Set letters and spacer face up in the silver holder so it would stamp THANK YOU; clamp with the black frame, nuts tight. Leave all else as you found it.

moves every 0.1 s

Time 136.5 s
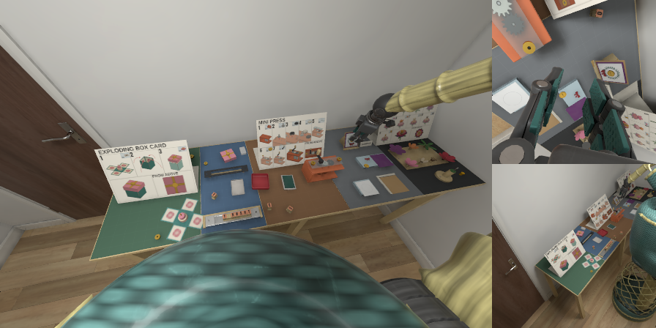C551 R637636405517592535550462577038e635498300

R497499501 B500500481
hold
R497500502
hold
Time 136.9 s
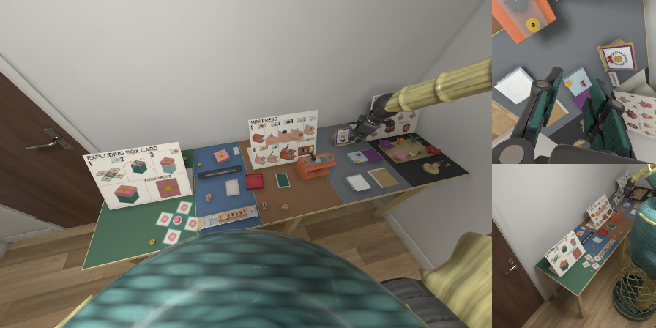C551 R637636405517592535550462577038e636498300

hold
hold
hold
hold
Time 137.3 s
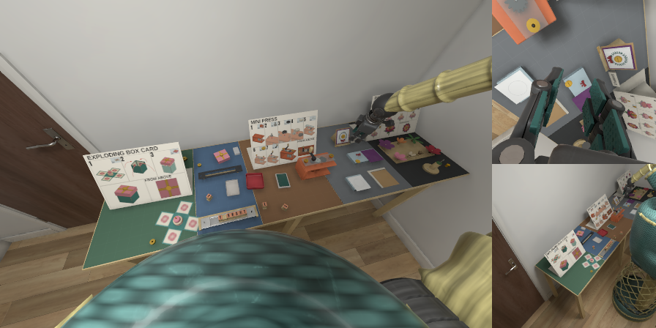C551 R636636405517592534550462577038e635498300

R499500508499497500500
R499502517499494500500
R499512528499492499500
R499522537498490499500
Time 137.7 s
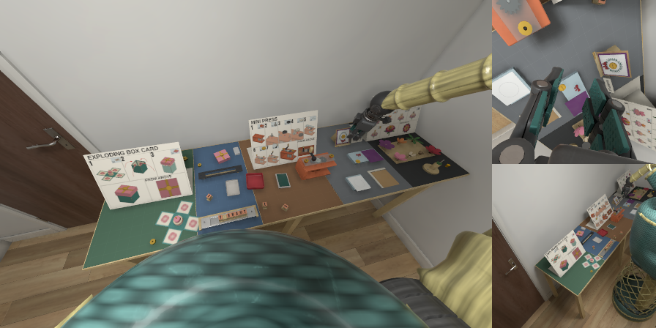C551 R636638412515593534544463582038e637504305

R498532545498490499500e491534540
R497539549498490500500e477535551
R495542550499491502500e476541550
R495544548499494504500e480548544
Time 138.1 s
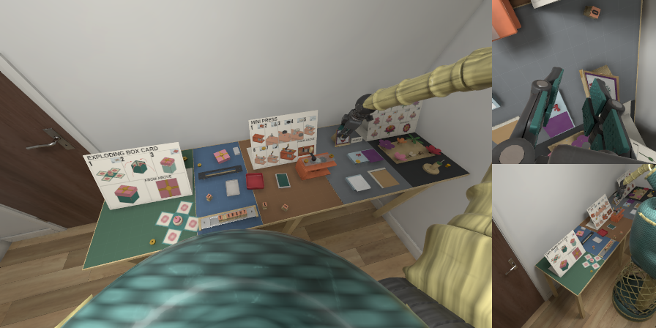C551 R636655432509594532532467589038e632521323

R493544546498496506500e482554540
R492543543497497508500e483558536
R488540539497498511500e484559530
R484536534497499514500e485561525
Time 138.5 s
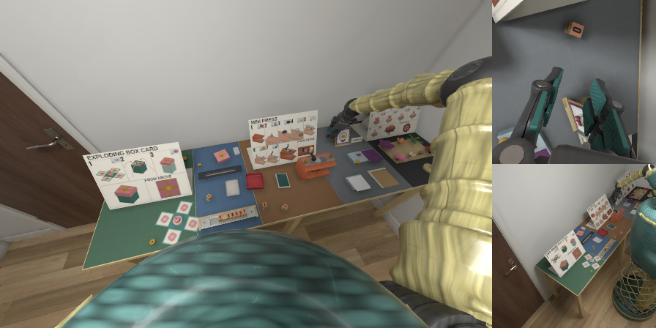C551 R632674451496596526531476592038e624546339

R480531529496500516500e483563522
R472518517496499521500e492554513
R463504506496498526500
R471496497497498522500
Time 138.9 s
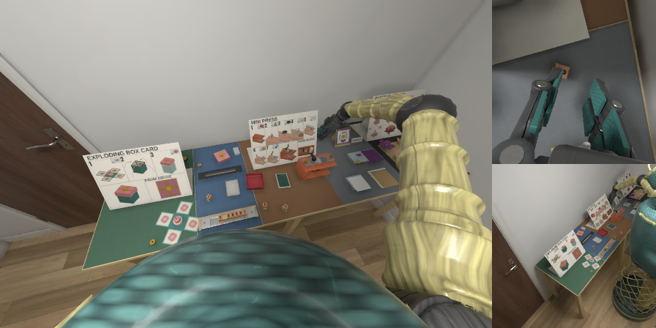C551 R620682459466592519535493594038e620569345

R481498493498498515500
R489499496499499508500
hold
hold
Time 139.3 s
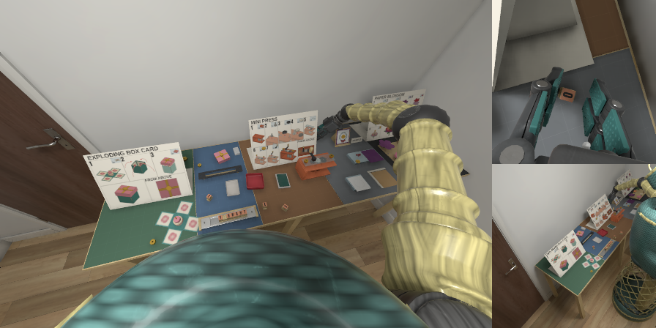C551 R615682458453587516533500594038e621574344

hold
hold
hold
R495504500500500500496
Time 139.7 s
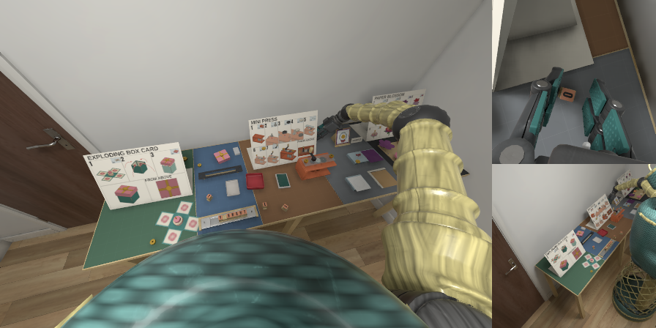C551 R615682458453587517533500594038e622574344

R491509501500501501493
R489513501
R491515501500501500500
R494515500
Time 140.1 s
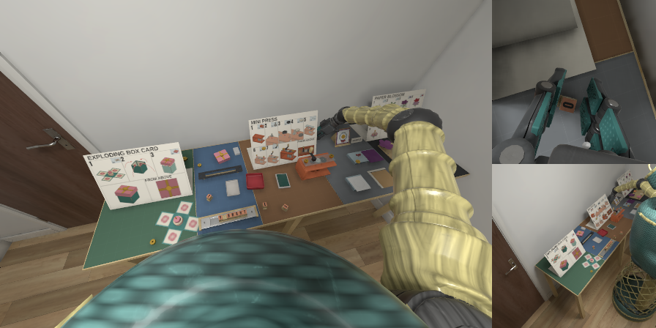C551 R612687458453586517535501594031e620578346

R497514500
R499512500
R500510500
R500504500
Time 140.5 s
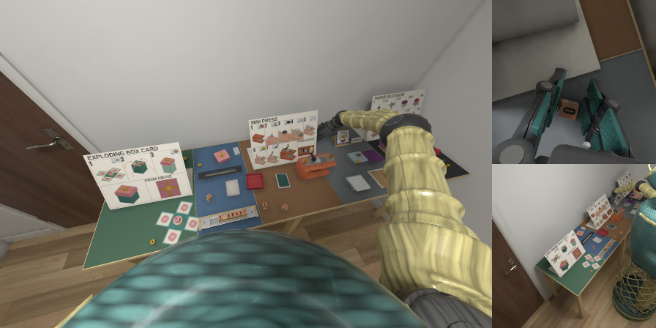C551 R611693459453586517535500594031e618583346

hold
hold
hold
hold
hold
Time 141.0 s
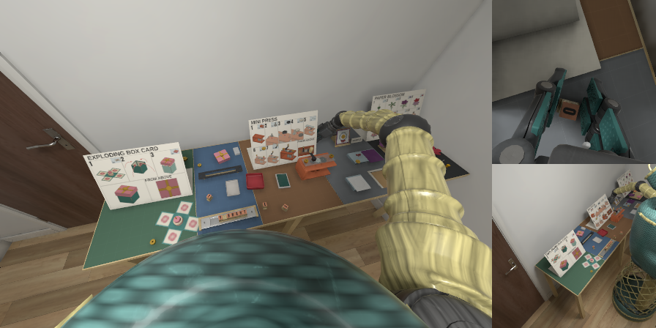C551 R611693458453586517535500594031e618583346

R500500499
hold
hold
hold
R499499500500500500485
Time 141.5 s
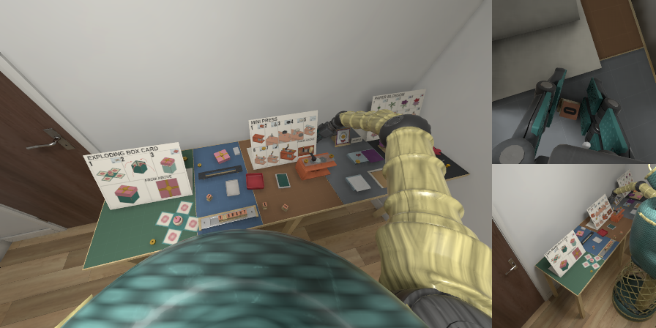C551 R611694458453586517535500594031e618583346

hold
hold
hold
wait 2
Re503502498
